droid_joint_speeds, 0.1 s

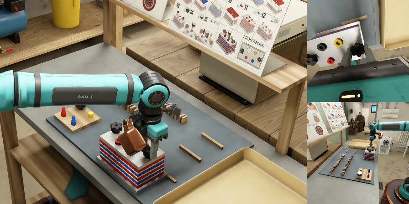R joints 28 -5 102 0 82 157, 543 -263 145, 0 0 -100, -9 -100 0, 36. Base. Camera -331 -1087 1146, 60 56 -56, 71 -71 5

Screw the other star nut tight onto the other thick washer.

[0.00, 0.00, 0.00, 0.00, 0.00, -0.28, 0.56, 0.000, 0.000, 0.00]
